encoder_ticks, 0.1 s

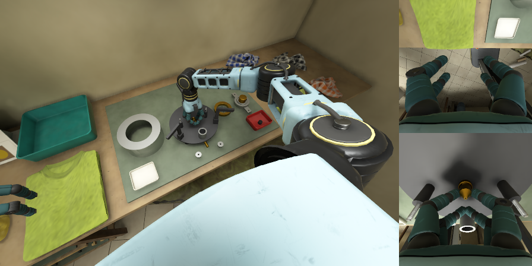R joints 66 44 -86 78 84 -84 132, 473 -256 75, -22 3 -97, -16 -99 1, 16, tips 18 -16 130, 19 16 131, -19 5 128, -19 -6 128. L joints 98 84 -84 132 -79 98 -48, 346 294 314, 0 -3 -100, -11 -99 3, 62, tips 19 39 131, 19 -39 131, -19 -39 131, -19 39 131. Torso joints 780. Base. Head -34 59. Camera 108 -38 665, 43 -29 -86, -56 -83 0
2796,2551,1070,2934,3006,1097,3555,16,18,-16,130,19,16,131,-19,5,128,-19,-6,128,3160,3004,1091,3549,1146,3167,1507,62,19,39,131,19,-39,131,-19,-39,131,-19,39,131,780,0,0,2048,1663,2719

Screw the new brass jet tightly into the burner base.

2802,2544,1065,2933,2991,1087,3451,15,18,-17,130,19,17,131,-19,7,128,-19,-7,128,3160,3003,1091,3548,1145,3167,1507,62,19,39,131,19,-38,131,-19,-38,131,-19,39,131,780,0,0,2048,1663,2719
